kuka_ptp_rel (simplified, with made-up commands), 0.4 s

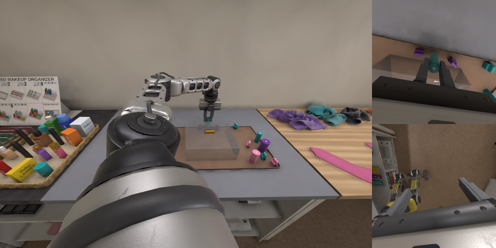R joints 17 137 1 97 138 -104 6, 281 -412 1223, 0 0 -100, 0 -100 0, 110. L joints 71 81 -78 66 90 -83 56, 382 611 877, 0 0 -100, 95 -31 0, 24. Torso joints 384. Base. Head 71 36. Camera 68 83 1274, 26 77 -58, 95 -32 0

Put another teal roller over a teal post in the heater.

L: PTP_REL {A1 5.04, A2 8.22, A3 5.47, A4 4.48, A5 -1.46, A6 -10.62, A7 -3.56}
L: GRIP(0.0)
